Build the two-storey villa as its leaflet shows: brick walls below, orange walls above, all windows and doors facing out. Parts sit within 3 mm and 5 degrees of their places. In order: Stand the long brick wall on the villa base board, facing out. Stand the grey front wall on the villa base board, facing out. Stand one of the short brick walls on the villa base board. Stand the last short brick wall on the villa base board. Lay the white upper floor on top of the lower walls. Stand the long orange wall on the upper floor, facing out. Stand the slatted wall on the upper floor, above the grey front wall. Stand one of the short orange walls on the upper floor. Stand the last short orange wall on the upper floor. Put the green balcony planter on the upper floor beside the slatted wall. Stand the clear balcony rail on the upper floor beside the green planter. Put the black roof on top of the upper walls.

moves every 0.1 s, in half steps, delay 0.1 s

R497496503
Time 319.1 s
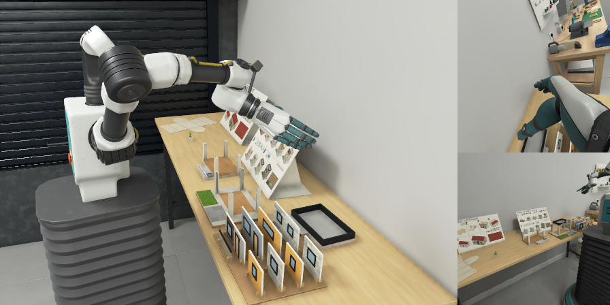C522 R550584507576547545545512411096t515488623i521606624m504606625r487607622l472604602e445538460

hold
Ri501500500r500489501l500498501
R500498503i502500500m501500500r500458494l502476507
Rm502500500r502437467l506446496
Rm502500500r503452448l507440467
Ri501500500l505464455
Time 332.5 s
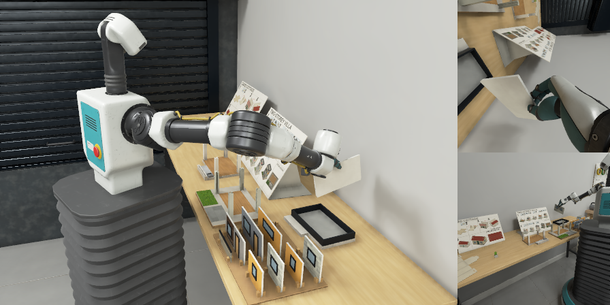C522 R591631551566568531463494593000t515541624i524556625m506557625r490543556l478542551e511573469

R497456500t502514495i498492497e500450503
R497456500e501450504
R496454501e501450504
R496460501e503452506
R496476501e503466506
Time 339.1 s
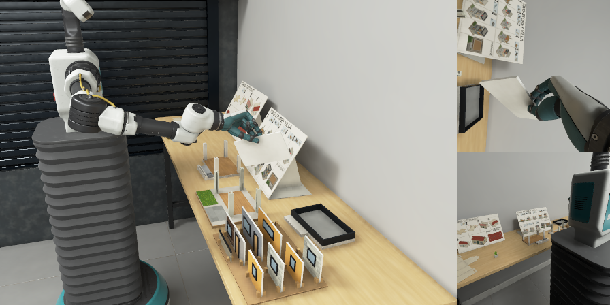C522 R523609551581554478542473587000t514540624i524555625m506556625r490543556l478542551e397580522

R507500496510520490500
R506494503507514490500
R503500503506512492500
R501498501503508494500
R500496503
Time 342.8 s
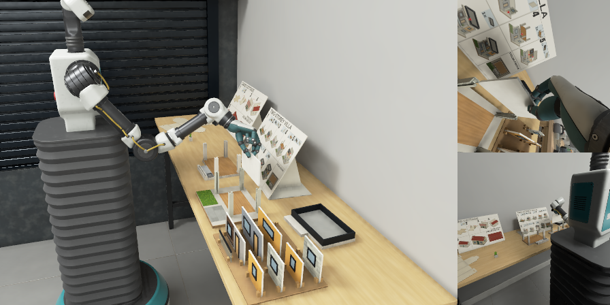C522 R520641594522583448596493528000t514540624i523555625m506556625r490543556l478542551e418638605

R499502501
R497502500
R497502500
R497502500
R499502501
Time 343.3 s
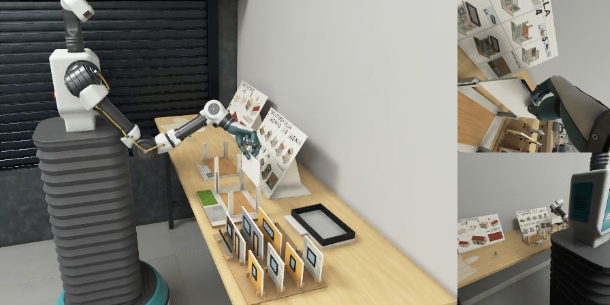C522 R520643594521582447596493527000t514540624i523555625m506556625r490543556l478542551e417639605

R497504503
R497504503
hold
hold
hold
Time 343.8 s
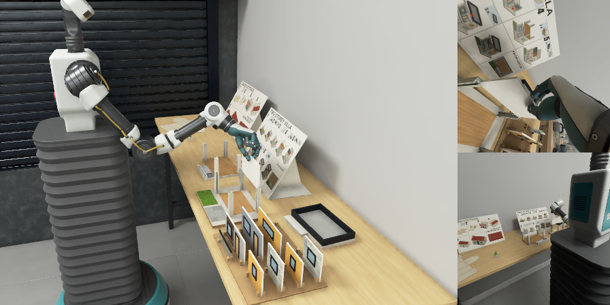C522 R520645594521582447596492527000t514540624i523555625m506556625r490543556l478542551e416639605

R496530501
R497566503
R496586501
R499574501500500497500
R497560500
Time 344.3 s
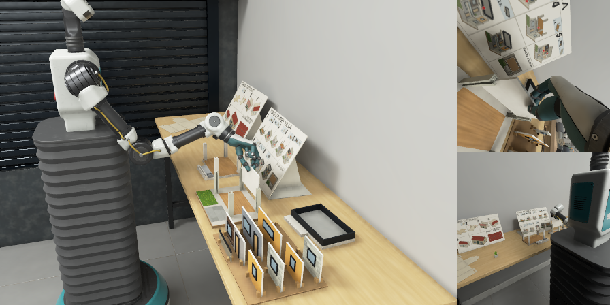C522 R520657594521582447596493527000t514540624i523555625m506556625r490543556l478542551e413642604

R497544503
R497528503
R497520503
hold
hold
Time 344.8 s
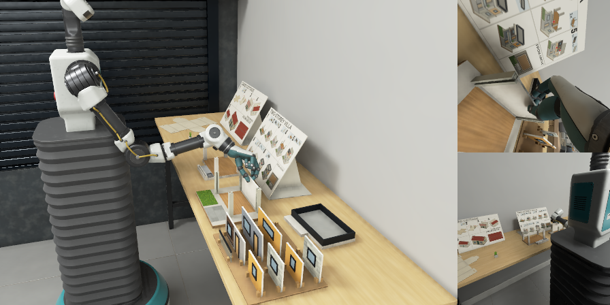C522 R520667594522582447596492527000t514540624i523555625m506556625r490543556l478542551e410644604

R497496503
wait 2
Rt502507498i499496499m500496499
Rt501500500i500499500m500499500
Rt500498500i500502500m500502500
Rt500496500i500504500m500504500
Rt500489499i501512500m500511499r500499502l500499501
R497494500t501488500i500511500m500510500r500496504l500498505
R497478500i500507500m500506500r500499505l500499504
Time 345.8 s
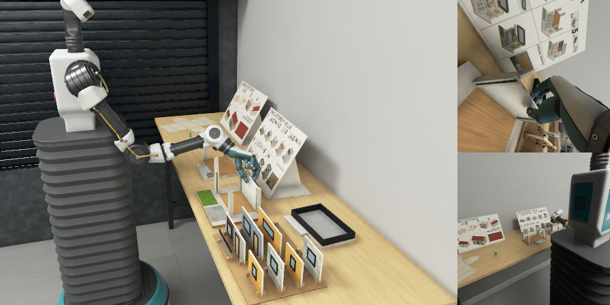C522 R520668595522582447596492527017t514532624i524563625m506564625r490542557l478541551e410644604

R499460496t501497500r500499503l501498504
R503438480499500501500r500500502l501499504
R507430458500500506500r500500502l501500504
R510440429500500508500r500500502
R513460407498502513500r500500502
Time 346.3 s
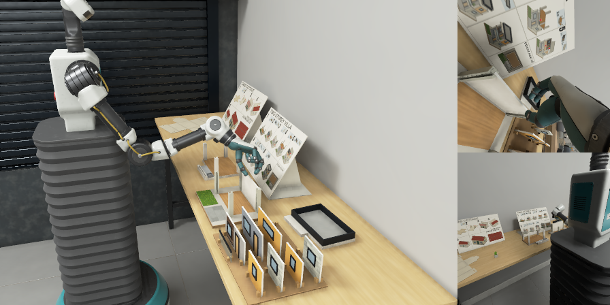C522 R521656589520582447596494527026t515527624i523567625m506568625r490541562l479539559e413642601

R509472397498502513500r500500502l500500501
R507470397500502511500r500500502
R502472398500500511500r500500502
R499478398500500508500
R495502399500498503500
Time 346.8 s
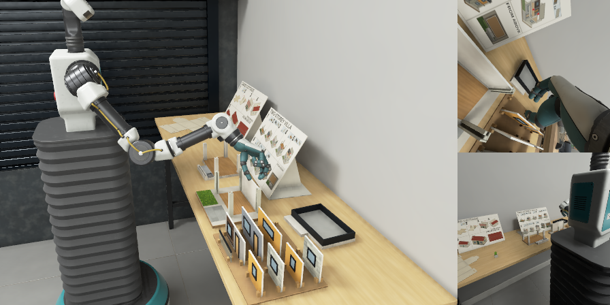C522 R523650562511584446596504526026t515527624i523567625m506568625r490541565l479539560e420634582

R492526402500496497500
R489538402500494492500
R487534399500496489500
R482524398500496489500
R482516403500496489500
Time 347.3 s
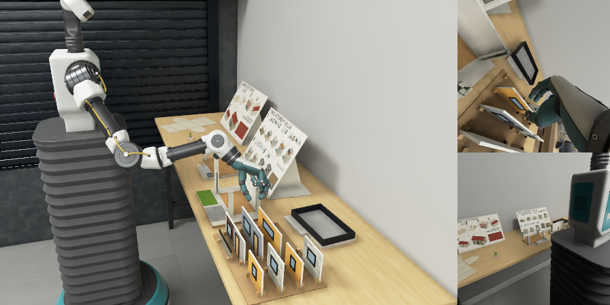C522 R522657537516583447596500529026t515527624i523567625m506568625r490541566l479539560e414630562

R485506423500496492500
R487500446499496493500
R492496474
hold
hold
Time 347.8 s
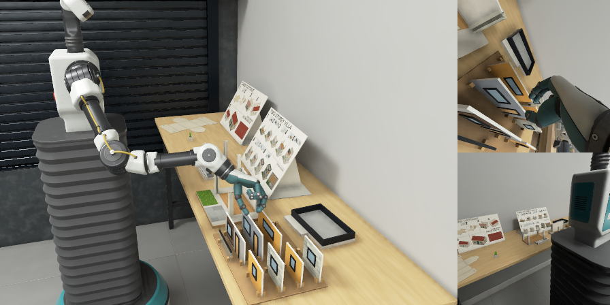C522 R519659522523582447595495532026t515527624i523567625m506568625r490541566l479539560e407625549

hold
hold
R497520503
R497540503
R497544503
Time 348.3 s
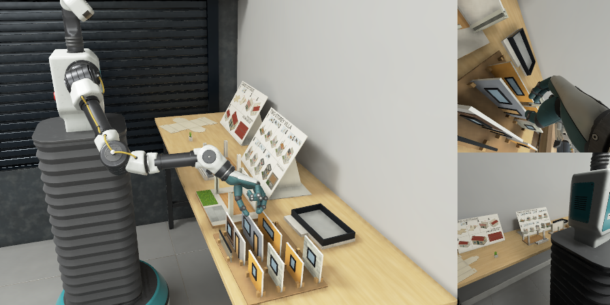C522 R519661522522582447595495532026t515527624i523567625m506568625r490541566l479539560e407625549

R499530501
R500520503
R497512503t500505500i500496500m500495500
R497506503
Rt500505500i500496500m500495500
